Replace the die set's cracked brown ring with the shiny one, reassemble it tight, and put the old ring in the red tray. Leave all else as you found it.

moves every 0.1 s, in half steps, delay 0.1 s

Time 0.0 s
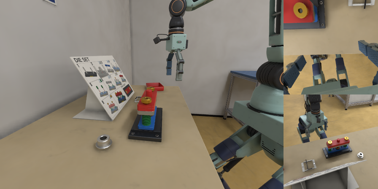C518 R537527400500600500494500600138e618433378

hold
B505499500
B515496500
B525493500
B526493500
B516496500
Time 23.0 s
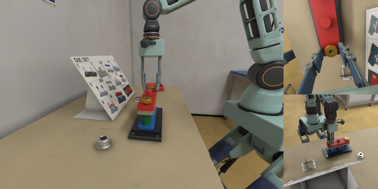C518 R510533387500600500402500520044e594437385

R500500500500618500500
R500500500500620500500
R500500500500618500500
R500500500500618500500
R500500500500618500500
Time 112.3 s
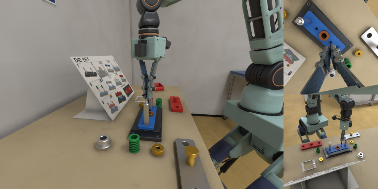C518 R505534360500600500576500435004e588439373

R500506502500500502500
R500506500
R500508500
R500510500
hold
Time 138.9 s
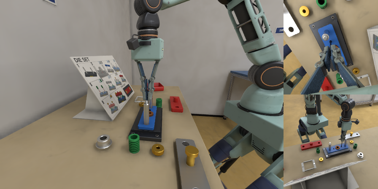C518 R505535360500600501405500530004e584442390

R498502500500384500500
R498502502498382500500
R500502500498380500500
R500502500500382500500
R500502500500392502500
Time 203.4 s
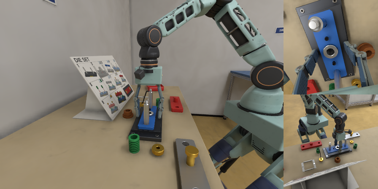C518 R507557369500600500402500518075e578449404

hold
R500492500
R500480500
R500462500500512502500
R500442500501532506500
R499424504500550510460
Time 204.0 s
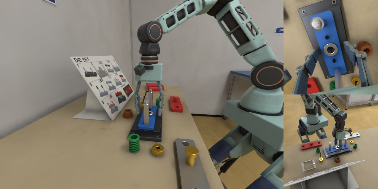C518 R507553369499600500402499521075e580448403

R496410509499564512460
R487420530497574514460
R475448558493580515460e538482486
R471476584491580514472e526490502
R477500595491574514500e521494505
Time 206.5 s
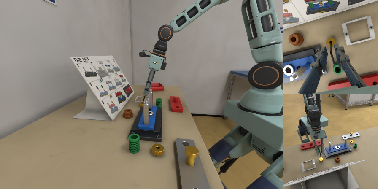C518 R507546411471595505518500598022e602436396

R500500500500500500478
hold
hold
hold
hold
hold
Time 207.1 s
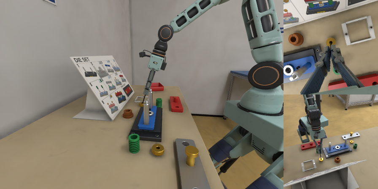C518 R507546411471595505518500598004e602436396

hold
hold
R504486499
R508472500500498500500
R515458499505486497500
R517448498508470493500
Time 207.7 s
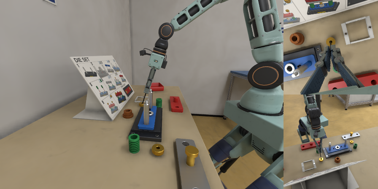C518 R508543411471595505518500598004e604435394

R520436492514444491500
R524430485521422490500
R526436465523410487500
R528446447522402484500
R526462428519400486500
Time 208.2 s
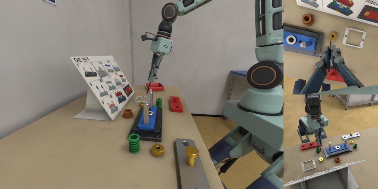C518 R514527406476597505462486591004e612433385

R525474415519400486500
R516482407517398487500
R502484408515398487500
R485484411513400487500e465506539
R472486412511400488500
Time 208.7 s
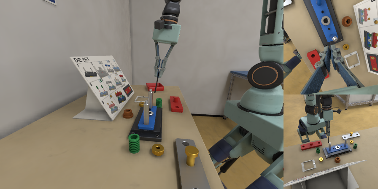C518 R518519384485599503403484518004e615432379

R463492418506400489500
R464502422505400489500
R468522440504400491500
R478542458504402493500
R489556477502412492500e440536542
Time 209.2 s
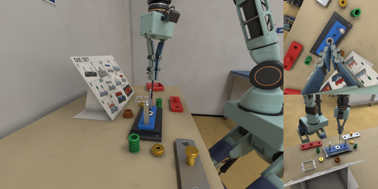C518 R510519363495600501429497430004e594439394

R494560489499426494500e452534541
R498546498499450496500e471524528
R502528500500470498500
R500512500500486500500
R500504500
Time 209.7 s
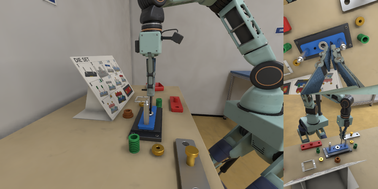C518 R508532360500600500481500402004e583446403

hold
hold
R489504502
R481508504
R485510503
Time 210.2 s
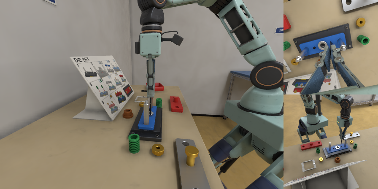C518 R507533360500600500482500402004e582447403

R496506501
R500506500500500502500
R500506500
R500508500
R500508500
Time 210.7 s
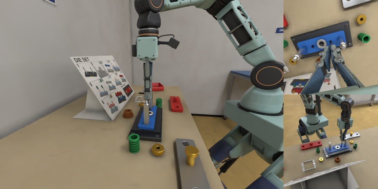C518 R505535360499600500482500402004e580448403

hold
R500504500
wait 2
R500504500500550500500
R500504500498598500500
R500504498500616498500
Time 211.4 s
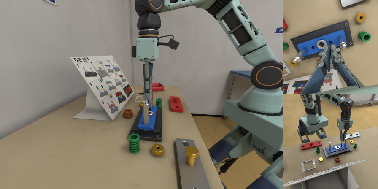C518 R505535360499600500468500405004e581447402

R500504498500618498500
R500504498500618498500
R500504500500618500500e508490475
R500504500500618500500
R500504500498618500500
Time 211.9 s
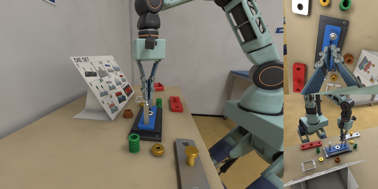C518 R505535360500600500401500484004e583443393

R500504500498618500500
R500504498500618498500
R500504498500618498500
R500504498500618500500
R500504500500620500500
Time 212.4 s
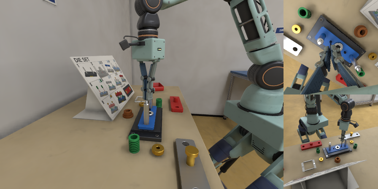C518 R505535360500600500441500581004e585441386

R500504500498618500500
R500504500498618500500e503498488
R500504500500618500500
R500504500500618498500
R500504500500618500500
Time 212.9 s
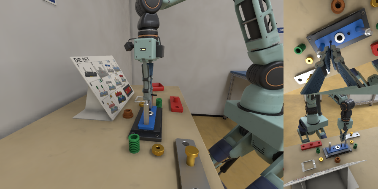C518 R505535360500600500546500589004e586440381

R502504500500618500500
R502504500500618500500
R500506500500620500500
R500506500500618500500
R500506500500618500500e502500492
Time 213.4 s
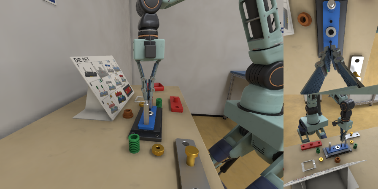C518 R505535360500600499600500499004e587439376

R500504500500610500500
R500504500500570500500
R500504500500524500500
R500496500
R500490500500492498500
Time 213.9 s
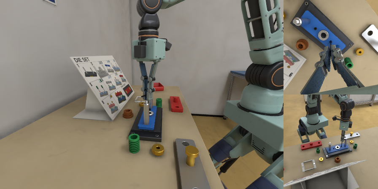C518 R505535360499600499573500432004e588439375

R500490500500452500500
R500496500500408500500
R500500500500388500500
R500500498500384500500
R500500500500384500500
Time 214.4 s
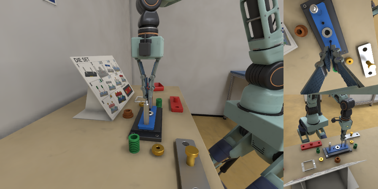C518 R505534360500600499598500482004e588439376

R500500500500384500500
R500500500500384500500
R500500500500384500500e496502520
R500500500500386500500
R500500500500386500500
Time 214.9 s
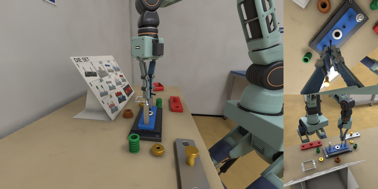C518 R505534360500600500560500580004e587440380

R500500498500384500500
R500500500500382500500
R500500500500384500500
R500500500500384500500e495506523
R500500500500384500500
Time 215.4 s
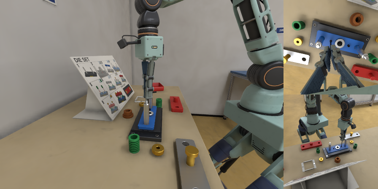C518 R505534360500600500456500590004e586440384

R500500502500384500500
R500500500500384500500
R500500498500384502500
R500500500500384502500e494508529
R500500500500384500500
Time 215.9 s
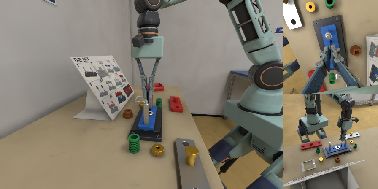C518 R505534360500600500400500501004e585442390

R500500502500384500500
R500500500500386500500
R500500500500384500500
R500500500500390500500e488520538
R500502500500434502500
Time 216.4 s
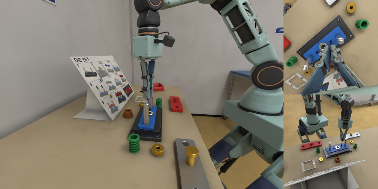C518 R505534360500600500454500411004e582445399

R500504500500478500500
R500508498500496500500
R500512500
hold
hold
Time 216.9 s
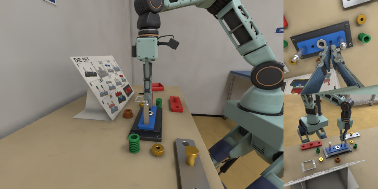C518 R505535360500600500482500402004e580447402

R500504500500550500500
R500504498500598500500
R500504498500616498500
R500504500500616498500
R500504500498618500500
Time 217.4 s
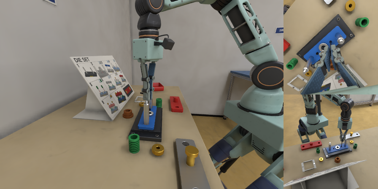C518 R505535360499600500440500420004e582445397

R500504500500618500500
R500504498500618498500e503494476
R500504498500618498500
R500504500498620500500
R500504500498618500500
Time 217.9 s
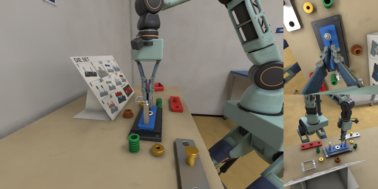C518 R505535360500600500404500528004e585442389

R500504498500618498500
R500504498500618498500
R500504500500620500500
R500504500498618500500
R500504500498616500500e500498490
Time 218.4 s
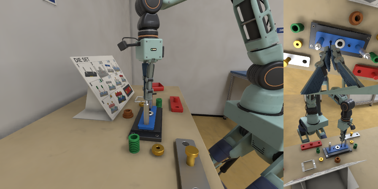C518 R505535360500600500482500598004e586440383

R500504500500618498500
R500504500500620498500
R500506500500618500500
R502506500500618500500
R502506500500618500500
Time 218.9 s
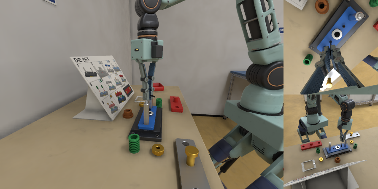C518 R505535360500600500579500561004e586440379

R500506500500618500500
R500506500500618500500
R500506500500618498500
R500506500500610498500
R500506500500568500500
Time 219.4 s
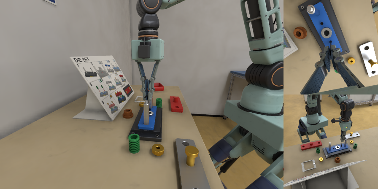C518 R505535360500600499594500466004e588439374

R502504500500526500500
R500498500
R500490500500492500500
R500490500500452500500e499500512
R500494500500408500500e496500518
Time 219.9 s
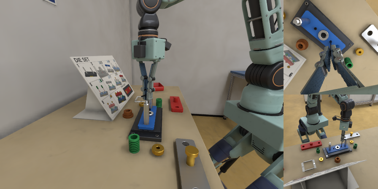C518 R505535360500600499575500433004e588439373

R500500500500388500500
R500500498500384500500
R500500500500384500500
R500500502500386500500
R500500500500384500500
